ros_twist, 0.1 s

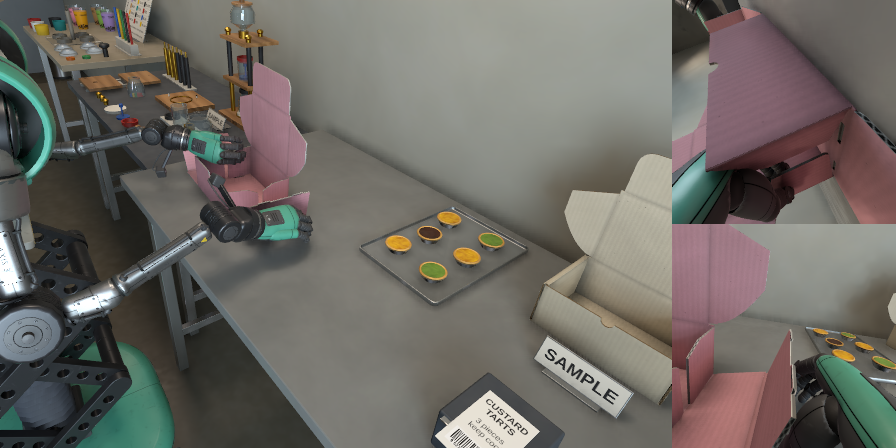R 528 -214 25, 38 43 -82, 92 -23 31, 50, tips 16 14 124, 21 79 125, 4 79 125, -13 80 122, -27 81 110. L 570 121 67, 93 15 -33, -16 99 -1, 0, tips 13 -41 123, 21 -53 125, 4 -54 126, -12 -44 119, -28 -49 110. Base. Camera 118 -959 594, 50 68 -54, 82 -56 5

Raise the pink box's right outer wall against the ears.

right_twist: {linear: {x: 0.000, y: 0.000, z: 0.000}, angular: {x: 0.00, y: 0.00, z: 0.00}}
right_gripper: {position: 0.050}
right_thumb: {thumb_x: -0.013, thumb_y: 0.004, thumb_z: 0.001}
right_index: {index_x: 0.000, index_y: 0.000, index_z: 0.000}
right_middle: {middle_x: 0.000, middle_y: 0.000, middle_z: 0.000}
right_ring: {ring_x: 0.000, ring_y: 0.000, ring_z: 0.000}
right_little: {little_x: 0.000, little_y: 0.000, little_z: 0.000}
left_twist: {linear: {x: 0.000, y: 0.000, z: 0.000}, angular: {x: 0.00, y: 0.00, z: 0.00}}
left_gripper: {position: 0.000}
left_thumb: {thumb_x: 0.000, thumb_y: 0.000, thumb_z: 0.000}
left_index: {index_x: 0.000, index_y: 0.000, index_z: 0.000}
left_middle: {middle_x: 0.000, middle_y: 0.000, middle_z: 0.000}
left_ring: {ring_x: 0.000, ring_y: 0.000, ring_z: 0.000}
left_little: {little_x: 0.000, little_y: 0.000, little_z: 0.000}
cmd_vel: {linear: {x: 0.000, y: 0.000}, angular: {z: 0.00}}
